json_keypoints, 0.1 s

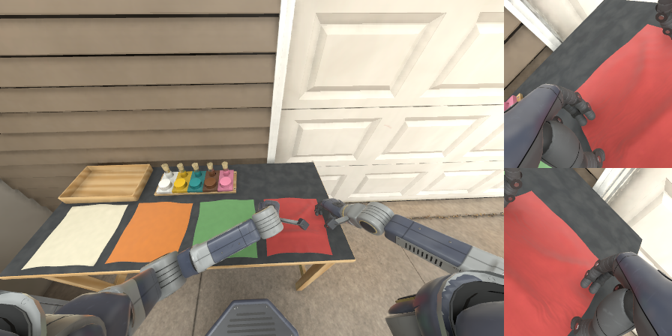R 426 -302 44, -1 3 -100, 98 21 0, 40, tips 15 19 125, 24 74 125, 7 74 125, -10 41 65, -21 39 59. L 428 -98 44, -1 -3 -100, -98 21 0, 40, tips 15 -19 124, 24 -74 126, 6 -74 125, -10 -40 66, -21 -39 59. Base. Camera 114 -5 672, 70 -3 -72, -4 -100 0
{"right": {"points": [427.5, -305.5, 163.4, 397.0, -308.2, 43.6, 455.8, -295.6, 43.4], "thumb": [14.8, 19.0, 124.8], "index": [23.8, 73.9, 125.2], "middle": [6.5, 74.3, 125.5], "ring": [-9.7, 41.1, 65.2], "little": [-21.2, 38.8, 59.5]}, "left": {"points": [428.9, -94.6, 163.7, 398.5, -92.0, 43.8, 457.3, -104.5, 43.7], "thumb": [15.0, -19.0, 123.9], "index": [23.5, -74.3, 125.6], "middle": [6.3, -74.0, 125.4], "ring": [-9.8, -40.5, 65.7], "little": [-21.4, -39.2, 59.4]}, "base": [0.0, 0.0, 0.000]}

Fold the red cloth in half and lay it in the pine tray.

{"right": {"points": [429.2, -305.4, 163.6, 399.2, -308.1, 43.6, 457.8, -295.6, 43.7], "thumb": [14.8, 19.1, 124.8], "index": [23.3, 74.7, 125.0], "middle": [5.9, 74.1, 125.5], "ring": [-9.8, 40.2, 65.5], "little": [-21.6, 38.6, 59.5]}, "left": {"points": [430.6, -94.2, 164.2, 400.6, -91.8, 44.2, 459.6, -104.3, 44.3], "thumb": [15.2, -19.0, 124.0], "index": [23.8, -74.6, 125.6], "middle": [6.2, -74.2, 125.5], "ring": [-9.9, -40.5, 66.0], "little": [-20.6, -39.3, 59.0]}, "base": [0.0, -0.1, 0.000]}
